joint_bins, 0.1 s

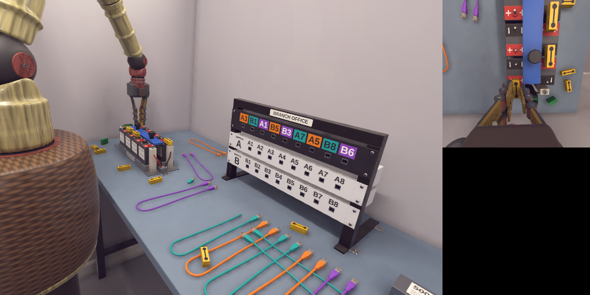R joints -31 26 31 81 0 42 129, 566 318 129, 1 0 -100, -99 15 -1, 15. Torso joints 317. Base. Camera -89 -748 440, 73 60 -33, 65 -75 9

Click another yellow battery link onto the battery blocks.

128 128 128 128 128 129 128 0 128 128 128 128
